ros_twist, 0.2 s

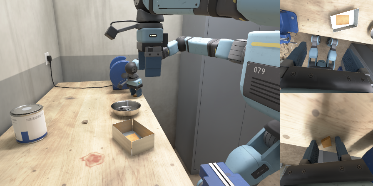R 541 -574 19, -18 -13 -97, 58 -81 0, 44. L 588 47 292, 0 0 -100, 0 -100 0, 94. Camera 689 542 380, -15 -94 -30, -99 15 -1

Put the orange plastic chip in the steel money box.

right_twist: {linear: {x: -0.004, y: -0.006, z: -0.014}, angular: {x: 0.00, y: 0.00, z: 0.00}}
right_gripper: {position: 0.044}
left_twist: {linear: {x: 0.000, y: 0.000, z: 0.000}, angular: {x: 0.00, y: 0.00, z: 0.00}}
left_gripper: {position: 0.094}
